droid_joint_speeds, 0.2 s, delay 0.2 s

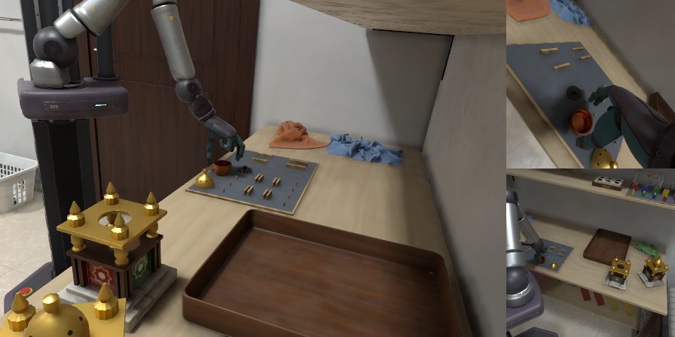R joints -74 48 -17 114 -24 -20 33, 293 428 74, 0 0 -100, 50 86 1, 76, tips 15 2 125, 24 92 125, 6 92 125, -10 41 66, -22 39 60. Torso joints 735. Camera 1263 -113 472, -77 52 -37, 53 84 8

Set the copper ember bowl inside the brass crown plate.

[-0.01, 0.19, -0.02, -0.06, 0.07, -0.12, -0.02, 0.21, 0.000, 0.000, 0.000, 0.000, 0.000, 0.000, 0.000, 0.000, 0.000, 0.000, 0.000, 0.000, 0.000, 0.000, 0.000, 0.000]
